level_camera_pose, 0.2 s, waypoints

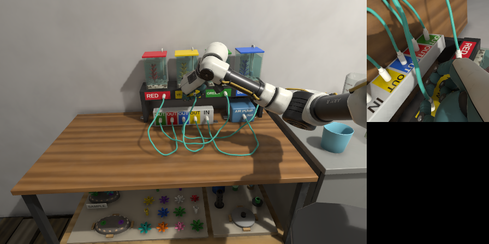R 33 343 840, 18 75 64, -97 26 -3, 0, tips 20 35 107, 22 54 105, 6 45 63, -10 42 56, -22 42 51. Base. Camera 466, -2 48 88, 100 4 0
R508586460518575564403526497000t500500500i500500500m500500500r500500500l500500500 B500500500

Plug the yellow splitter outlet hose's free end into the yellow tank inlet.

R509585463519574565403526498000t499510495i498492498m500499501r500501499
